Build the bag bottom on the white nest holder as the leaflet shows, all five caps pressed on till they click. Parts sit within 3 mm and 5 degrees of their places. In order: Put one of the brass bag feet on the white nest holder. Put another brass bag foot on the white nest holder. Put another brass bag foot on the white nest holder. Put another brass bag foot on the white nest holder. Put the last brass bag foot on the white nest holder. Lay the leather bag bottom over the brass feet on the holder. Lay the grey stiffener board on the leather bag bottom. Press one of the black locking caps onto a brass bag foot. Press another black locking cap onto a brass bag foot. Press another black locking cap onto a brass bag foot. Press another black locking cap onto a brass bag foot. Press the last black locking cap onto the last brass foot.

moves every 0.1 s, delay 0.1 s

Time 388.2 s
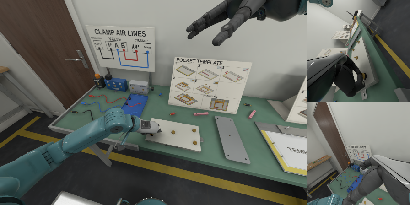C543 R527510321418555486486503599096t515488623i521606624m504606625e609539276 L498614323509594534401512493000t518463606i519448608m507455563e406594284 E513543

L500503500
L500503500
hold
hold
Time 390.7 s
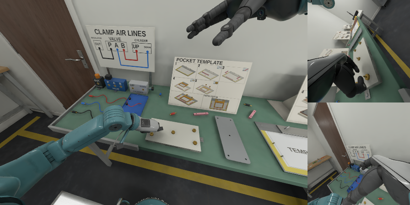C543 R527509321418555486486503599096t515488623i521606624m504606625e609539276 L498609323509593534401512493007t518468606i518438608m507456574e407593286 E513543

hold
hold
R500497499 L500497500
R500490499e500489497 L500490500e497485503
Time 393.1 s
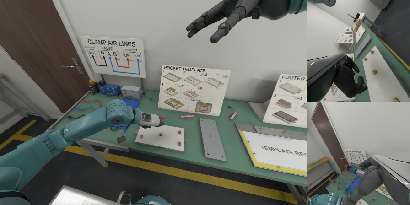C543 R528510327418555486486503599096t515488623i521606624m504606625e606538278 L499608328510594534401513493007t518468606i518438608m507456574e403587292 E513543

B511452486
B513448485
B514444484
B514440483
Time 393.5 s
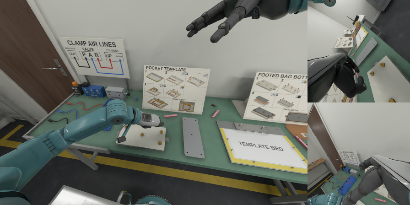C543 R528509327418555486486503599096t515488623i521606624m504606625e605538278 L499608328510594534401512493007t518468606i518438608m507456574e402587292 E513543

B514437482
B515435481
B516433480
B516431480
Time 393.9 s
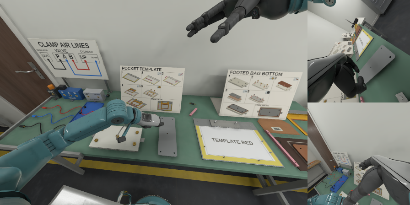C543 R528509327418555486486503599096t515488623i521606624m504606625e609538278 L499608328509594534401512493007t518468606i518438608m507456574e406587293 E513543

B516430480
B516431480
B516431480
B516432480
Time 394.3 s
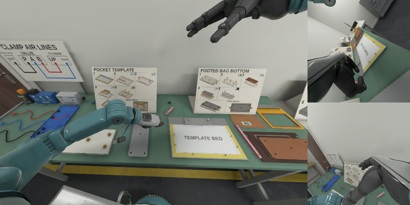C543 R528509327418555486486503599096t515488623i521606624m504606625e609538278 L499608328509594534401512493007t518468606i518438608m507456574e405587293 E513543

B515433480
B515436481
B514439482
B514442483
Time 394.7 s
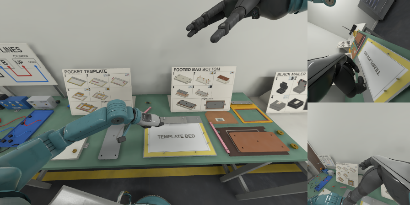C543 R528509327418555486486503599096t515488623i521606624m504606625e608538278 L499608328509594534401512493007t518468606i518438608m507456574e405587293 E513543

B513445484
B512449485
B511453486
B510458488
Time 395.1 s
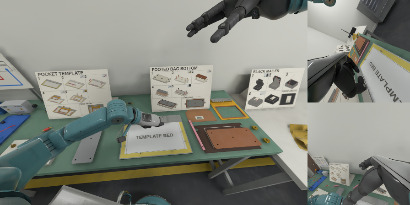C543 R528510327418555486486503599096t515488623i521606624m504606625e605538278 L499608328509594534401512493007t518468606i518438608m507456574e402587292 E513543

B509464490
B507470491
B506476493
B505482495
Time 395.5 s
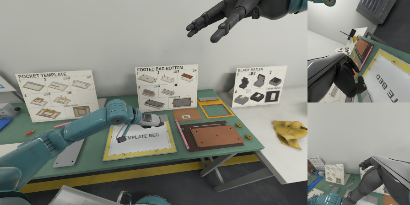C543 R528509327418555486485503599096t515488623i521606624m504606625e608538278 L499608328509594534401512493007t518468606i518438608m507456574e405587293 E513543

B503487496
B501493498
hold
hold
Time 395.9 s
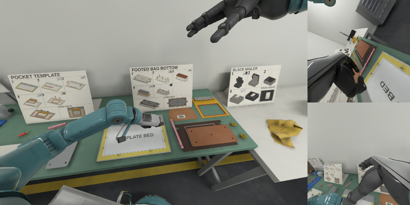C543 R528509327418555486485503599096t515488623i521606624m504606625e608538278 L499608328509594534401512493007t518468606i518438608m507456574e405587293 E513543

hold
hold
hold
hold
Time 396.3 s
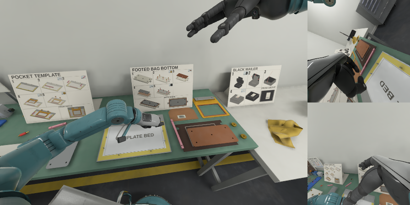C543 R528510327418555486486503599096t515488623i521606624m504606625e608538278 L499608328509594534401512493007t518468606i518438608m507456574e405587293 E513543

hold
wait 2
E510498
E531494
E553490
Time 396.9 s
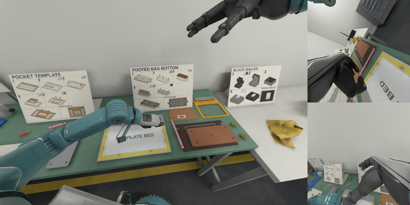C543 R529509326418555487486503599096t515488623i521606624m504606625e609538277 L500608328510594534401512494007t518468606i518438608m507456574e406587294 E513543

E560489
E546492
hold
hold
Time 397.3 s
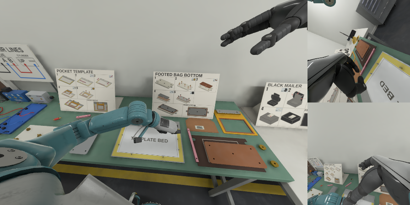C541 R550510316417555507510503599096t515488623i521606624m504606625e616539250 L522609325517594531402512518007t518468606i518438608m507456574e423588314 E527541

hold
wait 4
Lt500502503i499497505
Lt500512512i497486514
Lt501526518i497470517
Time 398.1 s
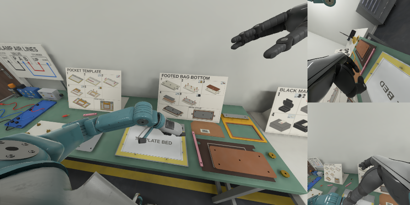C541 R551510315417555508512503599096t515488623i521606624m504606625e616539247 L524609324518594530403512520007t518469607i518437609m507456574e424588315 E528541

Lt501536514i499466511
Lt500530506i501473502
Lt497518499i501486498
Lt497508498
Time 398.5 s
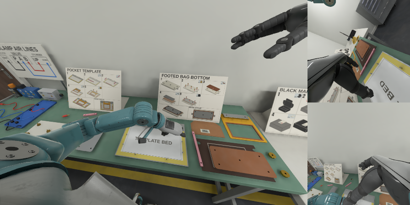C541 R551510315417555508512503599096t515488623i521606624m504606625e616539247 L524609324518594530403512520061t518504625i515399625m507456574e424588315 E528541

hold
hold
Ri499500500m500496500
Ri497500500m500476497
Ri496500500m501449480
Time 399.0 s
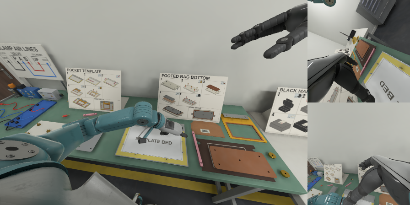C541 R551510315417555508512503599096t515488623i521606624m504606625e616539247 L524609324518594530403512520072t516512623i516394624m507456574e424588315 E528541

Ri495500500m502445456
Rm502465456
Rm501488473
Rm500497491
